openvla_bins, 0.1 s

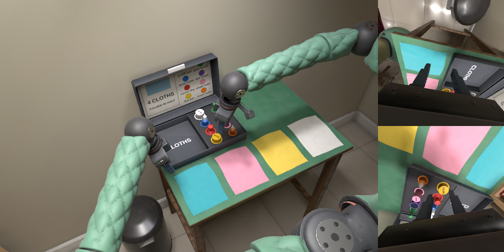R 127 0 1128, -7 62 78, -46 67 -58, 39. L -73 129 1035, 33 55 77, -41 -65 64, 51. Camera 959, -9 -67 -73

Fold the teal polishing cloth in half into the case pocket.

126 133 124 127 118 118 97 131 132 127 127 127 129 117
